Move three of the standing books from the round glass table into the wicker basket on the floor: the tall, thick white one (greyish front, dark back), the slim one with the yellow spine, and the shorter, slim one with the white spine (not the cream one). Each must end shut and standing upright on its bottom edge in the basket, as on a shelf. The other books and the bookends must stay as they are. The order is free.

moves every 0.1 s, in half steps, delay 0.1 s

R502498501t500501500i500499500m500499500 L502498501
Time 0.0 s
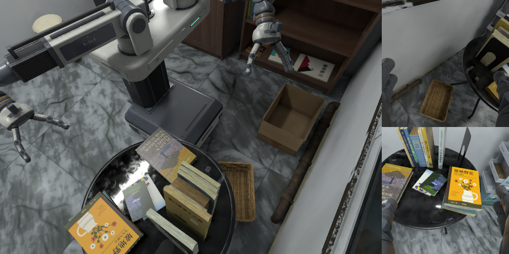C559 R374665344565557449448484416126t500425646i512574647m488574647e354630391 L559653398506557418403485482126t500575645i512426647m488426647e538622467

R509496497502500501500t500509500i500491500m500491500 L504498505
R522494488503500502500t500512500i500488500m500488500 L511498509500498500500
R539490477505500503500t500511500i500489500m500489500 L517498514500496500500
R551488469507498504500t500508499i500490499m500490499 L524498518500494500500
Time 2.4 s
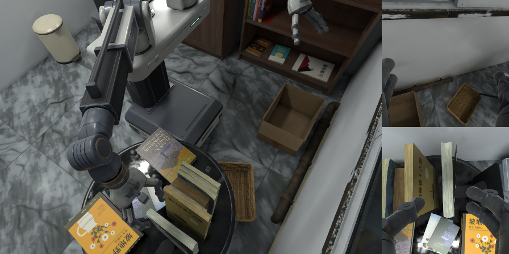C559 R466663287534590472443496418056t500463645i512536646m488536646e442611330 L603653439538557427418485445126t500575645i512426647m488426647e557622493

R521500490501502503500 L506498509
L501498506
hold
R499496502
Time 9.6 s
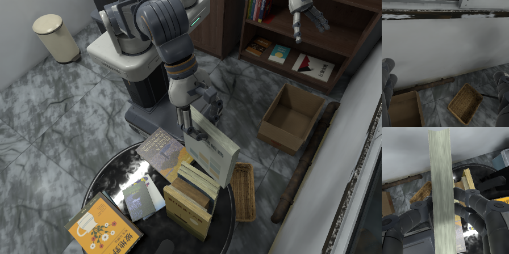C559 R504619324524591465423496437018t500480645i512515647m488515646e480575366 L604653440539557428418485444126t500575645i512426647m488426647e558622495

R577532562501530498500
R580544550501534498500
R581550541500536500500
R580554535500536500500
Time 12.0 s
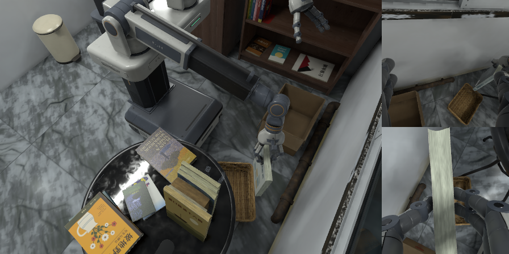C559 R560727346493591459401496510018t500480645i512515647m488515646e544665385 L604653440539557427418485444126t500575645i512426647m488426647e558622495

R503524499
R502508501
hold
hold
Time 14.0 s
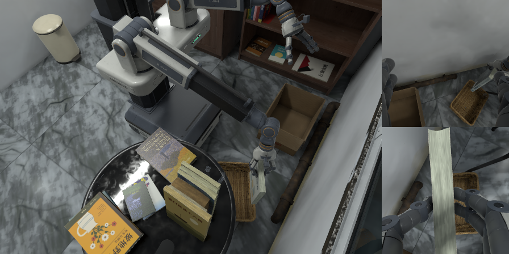C559 R561762345493591459401497509018t500480645i512515647m488515646e545699384 L604680440539557427418485444126t500575645i512426647m488426647e558649495

R499538502i500480491e502542501 L499542502e498546499
R499538502e502542501 L497542501e498544499
R499536502e502542501 L497540501e498544499
R499536502e502540501 L499540502e498544499
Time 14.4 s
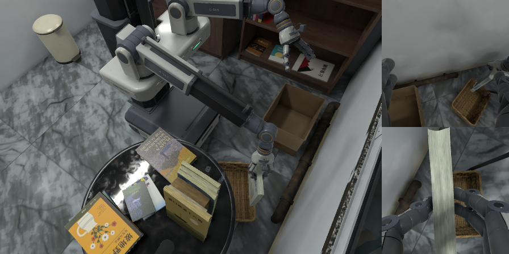C559 R560772345493591459401497509018t500480645i512515647m488515646e545709384 L604690440539557427418485444126t500575645i512426647m488426647e558659495

R499538502e502542501 L499542502e500546500
R499538502e502542501 L499542502e498546499
R499536502e502542501 L499542502e498546499
R500538500e502542501 L499542502e498546499
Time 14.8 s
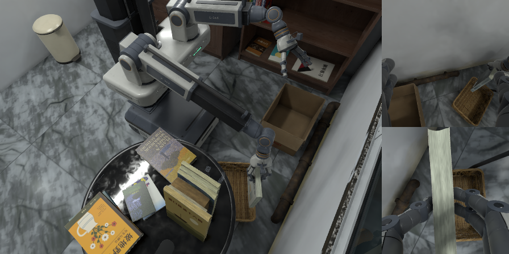C559 R560782345493591459401497509018t500480645i512515647m488515646e545718384 L604700440539557427418485444126t500575645i512426647m488426647e558669495

R500540500e503544502 L499542502e498546499
R499540502e502544501 L497542501e498546499
R499536502e501542503 L497542501e498546499
R499532502e502538501 L499538502e498542499
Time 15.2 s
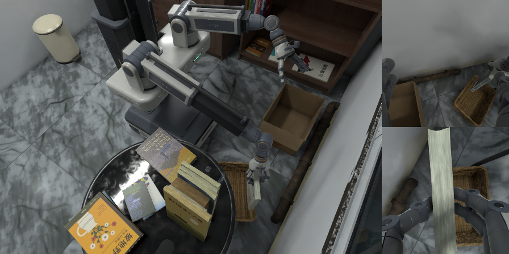C559 R560792345493591459401497509018t500480645i512515647m488515646e545728384 L604710440539557427418485444126t500575645i512426647m488426647e558678495

R499524502e502530501 L499530502e500536500
R499516502 L499520502
R500506500e503512502 L499510502e501512498
hold
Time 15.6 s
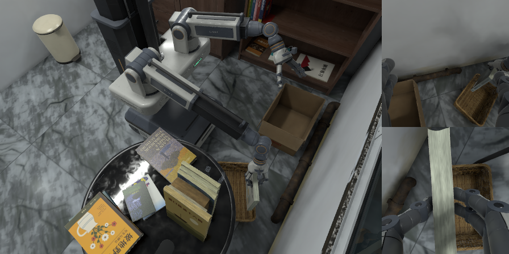C559 R560799345493591459401497509018t500480645i512515647m488515646e545736384 L604717440539557428418485444126t500575645i512426647m488426647e558686495

hold
hold
hold
R496508502
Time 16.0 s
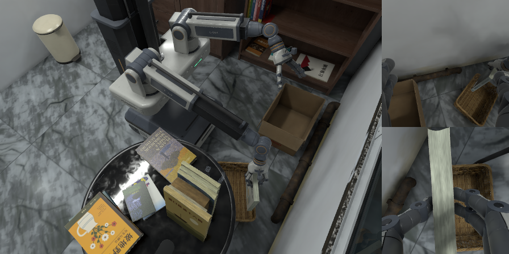C559 R560800345493591459401497509018t500480645i512515647m488515646e545736384 L604718440539557428418485444126t500575645i512426647m488426647e558687495

R489524502
R483542501499502502500
R478554500
R473566501
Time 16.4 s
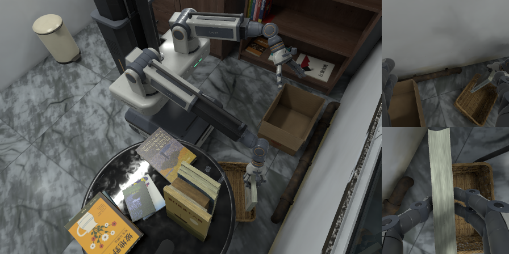C559 R558806345492591458401496510018t500480645i512515647m488515646e544741384 L604718440539557427418485444126t500575645i512426647m488426647e558687495

R466572501498500499500
R457572503
R455566504
R455558507
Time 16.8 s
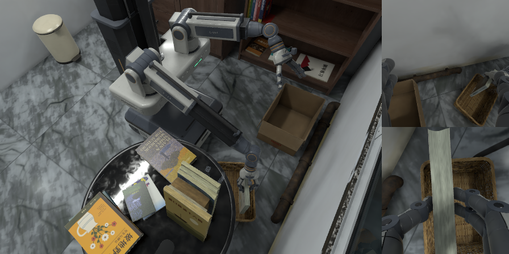C559 R551822345492590458401496510018t500480645i512515647m488515646e538756384 L604718440539557427418485444126t500575645i512426647m488426647e558687495

R458552506
R466542504
R476530504
R488520504
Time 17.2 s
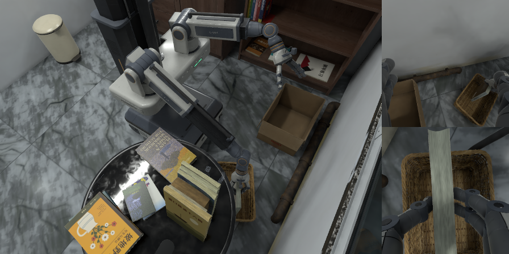C559 R542835346492590458401496510018t500480645i512515647m488515646e530767385 L604718440539557427418485444126t500575645i512426647m488426647e558687495

R496514502
R499514502
R500514500t500517493i500485493m500486494
R498510499t500506498i500495498m500495498
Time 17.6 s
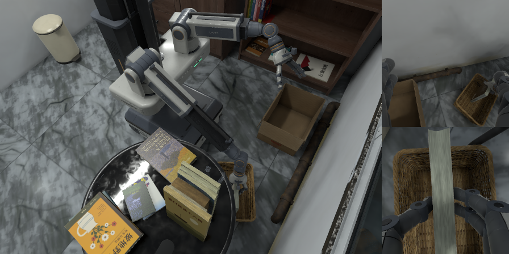C559 R541840347492590458401496510018t500480645i512515646m488515646e529771385 L604718440539557427418485444126t500575645i512426647m488426647e558687495

R497506501t500499500i500501500m500501500
Rt500498500i500503501m500503501
Rt500497500i500504500m500504500
Rt500497500i500505500m500505500
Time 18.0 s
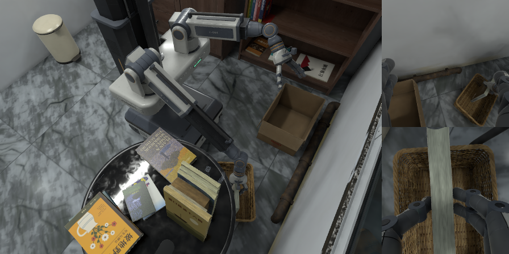C559 R541841347492590458401496510022t500477645i512516646m488516646e529772385 L604718440539557427418485444126t500575645i512426647m488426647e558687495

Rt500490500i500513500m500512500
Rt500489500
hold
Rt500499500
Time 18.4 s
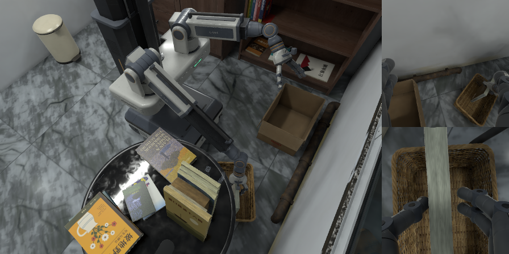C559 R541842346492590458401496510040t500469645i512526647m488526647e529772385 L604718440539557427418485444126t500575645i512426647m488426647e558687495

Rt500503500i500501500
R504494501
R508490498
R507492500
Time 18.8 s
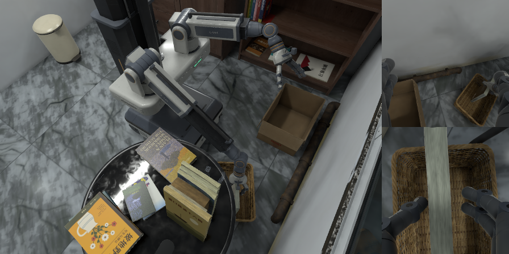C559 R541842347492590458401496510044t500468645i512530647m488529647e529772385 L604718440539557427418485444126t500575645i512426647m488426647e558687495

hold
hold
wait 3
R499498497
hold
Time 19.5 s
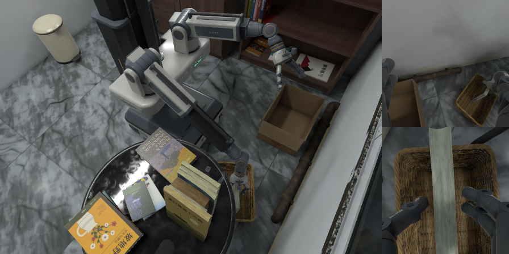C559 R542841346492590458401496510043t500469645i512530647m488529647e530772385 L604718440539557427418485444126t500575645i512426647m488426647e558687495

hold
hold
R500492500 L498492499
R500480500e502482501 L498480499e498482499
R499464502e502466501 L499462502e500464500
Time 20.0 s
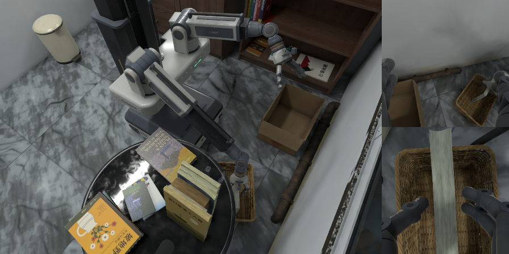C559 R542840346492590458401496510043t500469645i512530647m488529647e530771385 L604717440539557427418485444126t500575645i512426647m488426647e558686495

R499452502e500454500 L499450502e498454499
R500448500e500450500 L499448502e498454499
R500448500e502450501 L500450500e500454500
R500460500e501462498 L500460500e500460500
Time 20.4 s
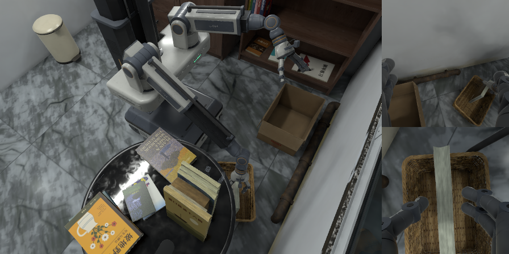C559 R542830346492590458401496510043t500469645i512530647m488529647e530762385 L604706440539557427418485444126t500575645i512426647m488426647e558677495

R500476500e500478500 L499476502e498476499
hold
hold
hold
